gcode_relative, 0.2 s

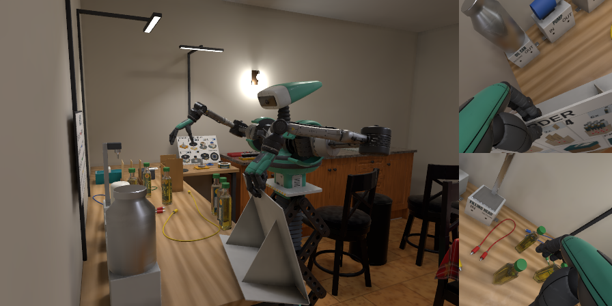R 440 -381 357, 1 0 -100, 100 -5 1, 96, tips 15 -12 123, 21 106 124, 4 106 125, -13 107 122, -28 104 102. L 327 407 273, -24 -2 -97, -97 -7 24, 0, tips 11 -42 123, 22 -52 125, 5 -55 125, -10 -43 56, -22 -42 51. Base. Camera 741 1288 547, -32 -93 -15, -94 33 1

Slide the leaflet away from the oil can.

T2 G91 G1 X15.7 Y1.1 Z-7.7 A-0.4 B3.4 C0.0 S0.1
